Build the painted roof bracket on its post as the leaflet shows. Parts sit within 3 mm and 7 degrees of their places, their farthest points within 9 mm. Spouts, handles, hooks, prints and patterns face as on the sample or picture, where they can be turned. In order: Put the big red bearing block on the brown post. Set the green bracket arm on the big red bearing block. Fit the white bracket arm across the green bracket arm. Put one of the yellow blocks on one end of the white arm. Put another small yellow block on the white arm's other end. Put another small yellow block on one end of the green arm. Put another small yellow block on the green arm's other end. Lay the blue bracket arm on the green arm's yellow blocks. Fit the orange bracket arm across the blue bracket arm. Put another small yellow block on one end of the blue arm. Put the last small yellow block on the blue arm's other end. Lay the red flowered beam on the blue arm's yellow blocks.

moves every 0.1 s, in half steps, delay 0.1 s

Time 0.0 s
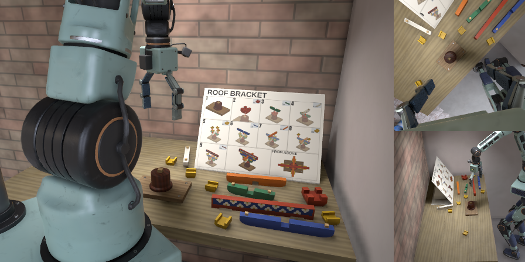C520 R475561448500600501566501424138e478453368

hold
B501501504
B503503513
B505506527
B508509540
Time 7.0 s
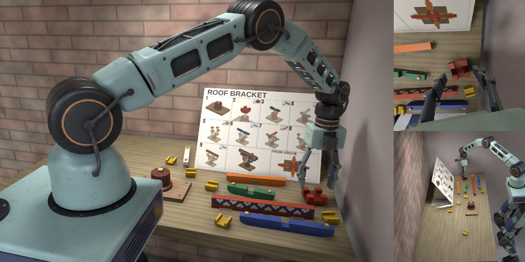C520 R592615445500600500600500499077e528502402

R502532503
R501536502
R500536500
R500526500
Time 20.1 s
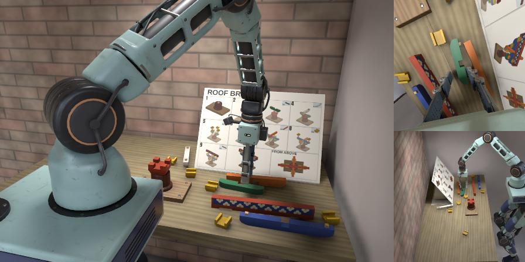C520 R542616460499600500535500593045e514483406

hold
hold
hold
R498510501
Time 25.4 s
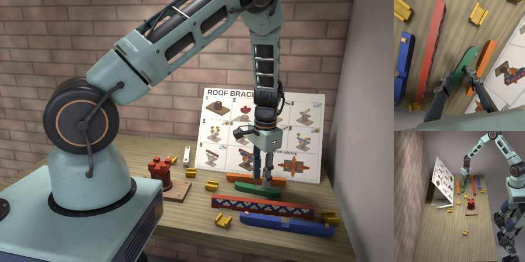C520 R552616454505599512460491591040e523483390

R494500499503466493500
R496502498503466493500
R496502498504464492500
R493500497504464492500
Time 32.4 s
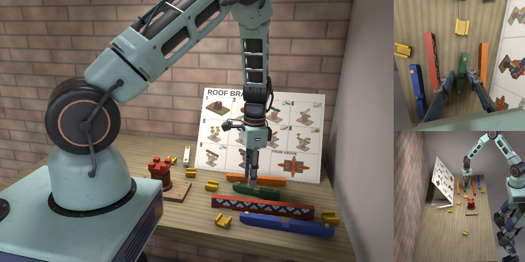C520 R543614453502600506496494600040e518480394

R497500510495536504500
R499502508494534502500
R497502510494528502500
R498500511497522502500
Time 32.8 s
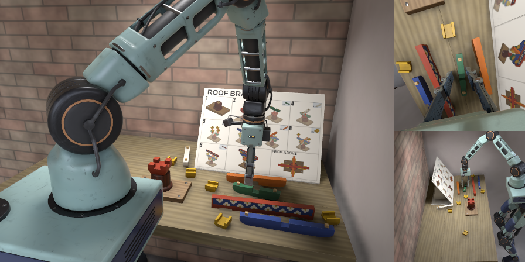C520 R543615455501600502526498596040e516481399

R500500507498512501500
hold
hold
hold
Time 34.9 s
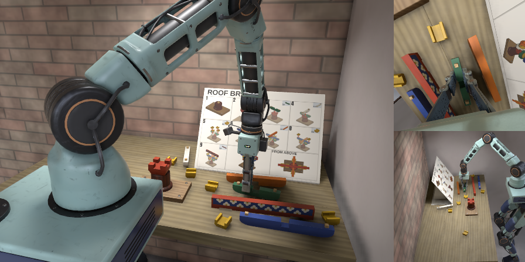C520 R542624457500600500536500593019e518487405

R499478498
R492460499
R480446502500498500500
R452444505500496500500
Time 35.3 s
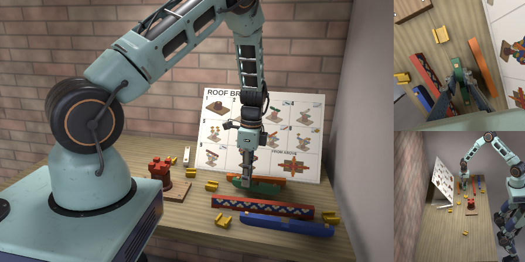C520 R541617457500600501536499593019e516484403

R426450507498496501500
R413458506498496501500
R409462507498496501500
R404464507498494501500
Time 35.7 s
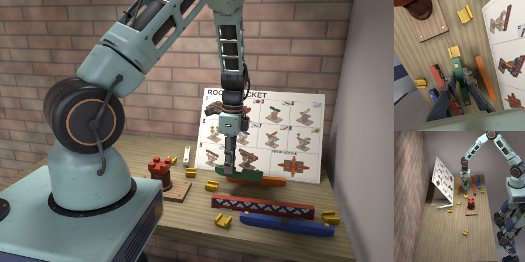C520 R524607458500600501533499594019e507473401

R404464507498494501500
R406466506500496500500
R406464506500496500500
R404464507498496501500
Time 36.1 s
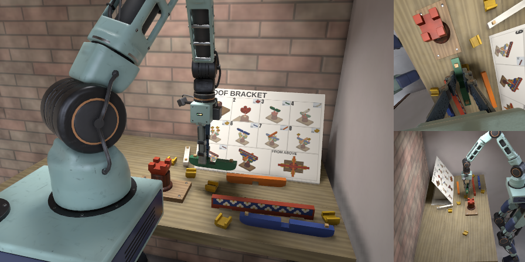C520 R506600460501600501530499595019e495465401

R406464506498496501500
R406464506498494501500
R407464508
R411468507498496501500
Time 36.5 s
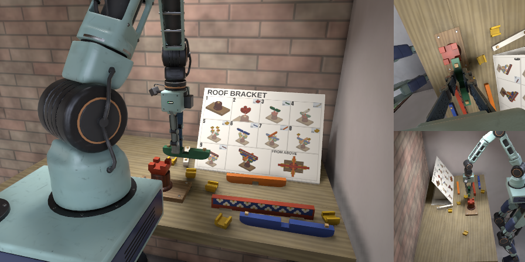C520 R485592461501600500526500596019e483459400

R421474507
R437490506501498502500
R454508504
R472522503
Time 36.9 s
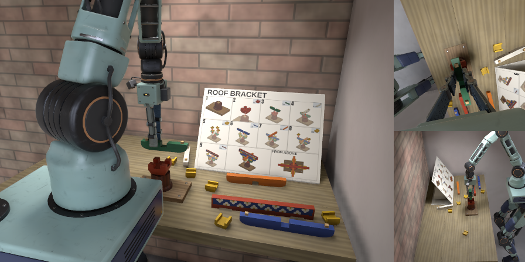C520 R466587463500600500524500597019e476456399

R486528501
R496528501
R500522500
R500512500
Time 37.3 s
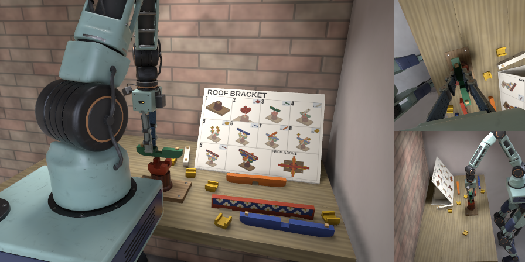C520 R463593463500600500524500597019e475458403

hold
hold
R500502500
R500506500
R499510498
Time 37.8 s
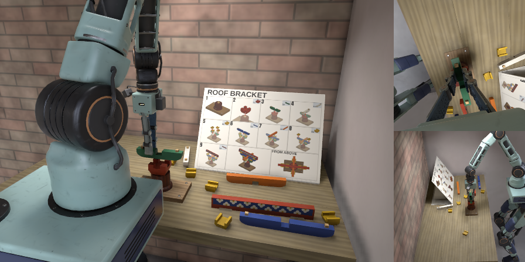C520 R463594463500600500524500597019e476459405

R499514498503500500500
R498518501
R500520500
R500520500
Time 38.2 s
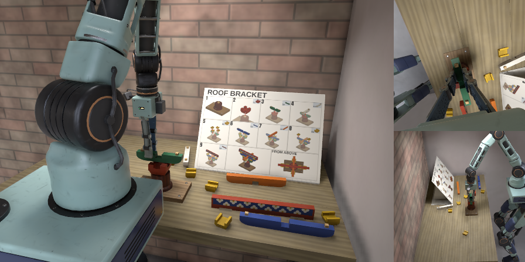C520 R463597463500600502524499597019e476460406

R500516500
R500512500
R500508500
hold
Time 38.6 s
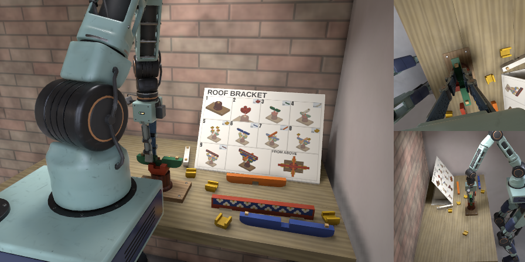C520 R463600463500600501524499597020e476462408

hold
R500508500
R500510500
R500514500
R500516500
R500518500
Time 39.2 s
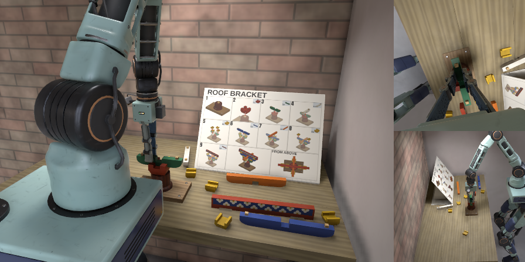C520 R463600463500600501524499597019e476462409

R500520500
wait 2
R500512500
R502504499500500500515
R502502499
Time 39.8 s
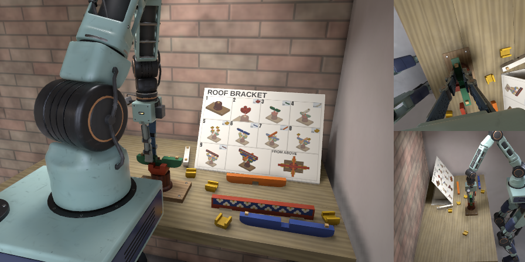C520 R463600463500600501524499597019e476462409

hold
R500500500
R500498500
R500490500501502502500
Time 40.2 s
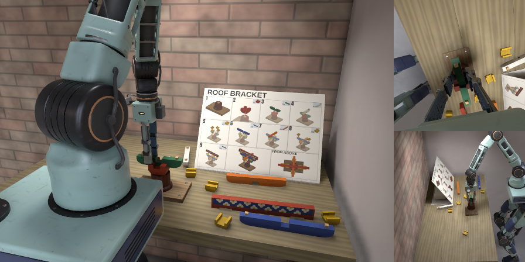C520 R463600463500600501524499597035e476462409

R500478500501504502500
R499460506500510500500
R498446514500518500504e496484474
R495452531498526501500
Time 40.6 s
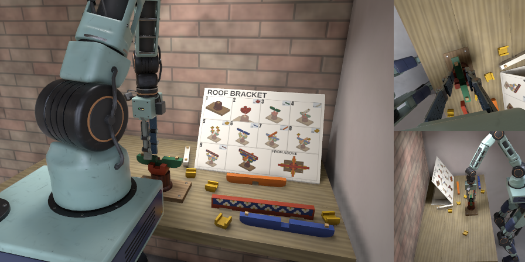C520 R463595463500600502528498596035e475459405

R492472547498530501500
R490498561497534500500
R493514566499536498500
R501522566500536500500
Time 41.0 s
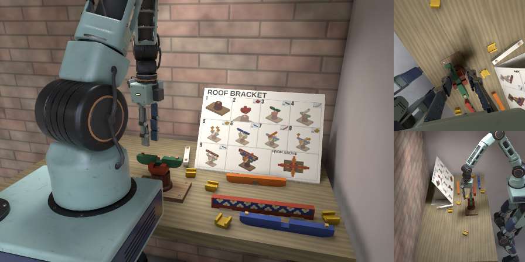C520 R461588473500600501549499587039e474460408

R505522565501536502500
R513524562500536500500
R518524563502536499500
R524524561502536499500
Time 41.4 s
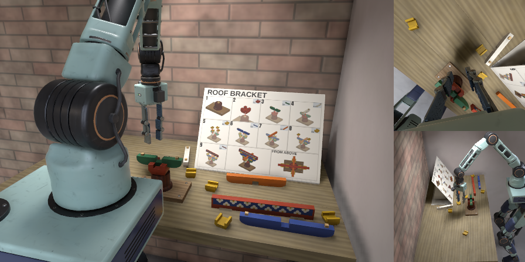C520 R462593487500600500571500571039e474469419

R529524558502536499500
R532524555500536500500
R535524556501536502500
R539524554502536499500
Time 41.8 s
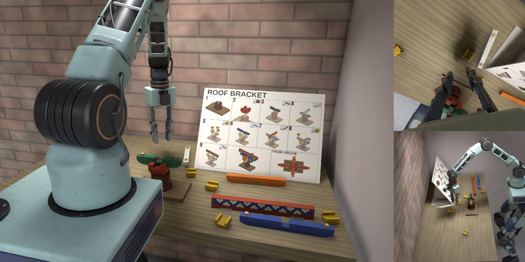C520 R468598500500600500587500549039e474478429

R539524551502536499500
R541524550502536499500
R546524551502536499500
R546524551500534500500
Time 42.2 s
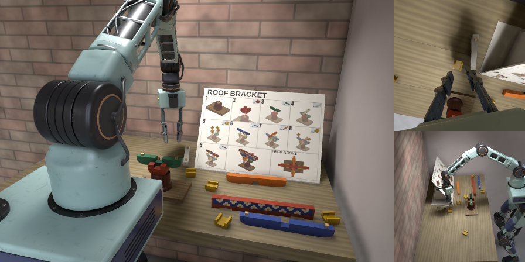C520 R477604512500600500597500522039e475489436

R546526551500532500500
R541530547502522499500
R534534537502512499500
R521532522
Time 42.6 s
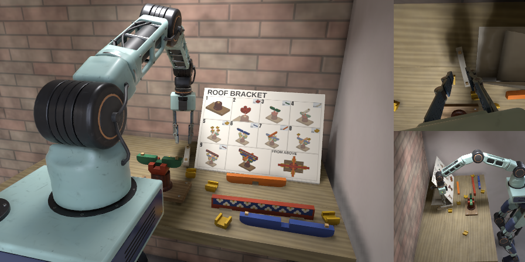C520 R487609523500600499600500500039e477504443

R509524509
R501512502
hold
hold
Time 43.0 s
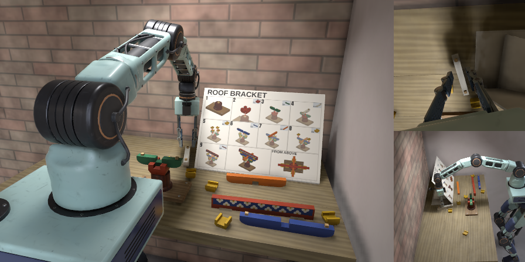C520 R490615526500600500600500498039e478511445

hold
R500506503
R498516504
R498530504
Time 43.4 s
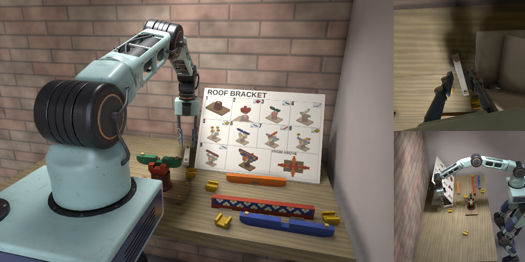C520 R490615526500600500600500498039e478512446

R501538504
R500532503
R500522503
R500510500
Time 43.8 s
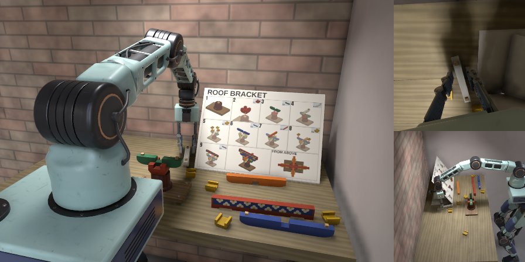C520 R490622526500600499600500498039e478517447

hold
hold
R500500500500500500473
R500500500
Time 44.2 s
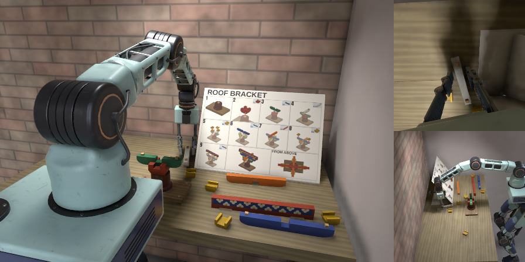C520 R489623527500600500600500498039e478518447

hold
hold
hold
hold
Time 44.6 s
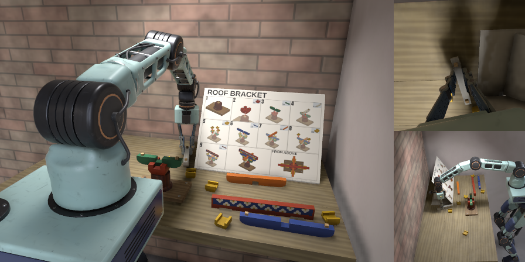C520 R489623527500600500600500498020e478518447

R500498500
R500490500
R500478500
R499460496500502500500
R497442490500504500500
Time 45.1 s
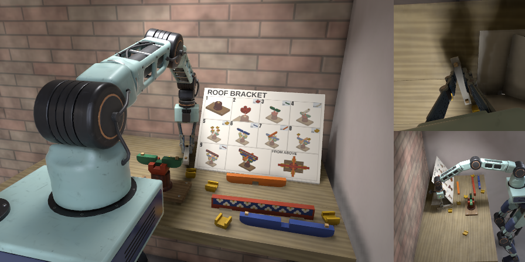C520 R489621527500600500600500498019e478516447

R490428473500506500500
R485426452500508500500
R478434432498510501500
R473448418497510500500
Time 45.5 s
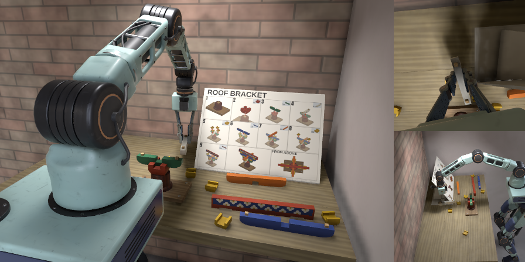C520 R488607521500600501600500494019e477499441

R473456414497508500500
R471458412498508501500
R471458412498510501500
R471458412497510500500
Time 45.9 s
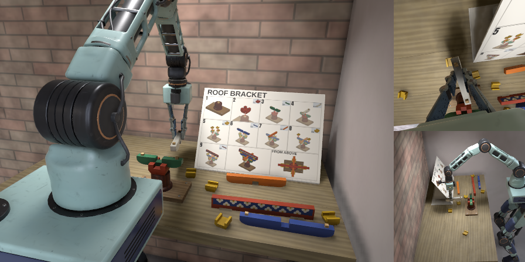C520 R482596502500600501599500486019e474478428

R473456414496508501500
R473458414496508501500
R475462417498508501500
R475468424498506501500
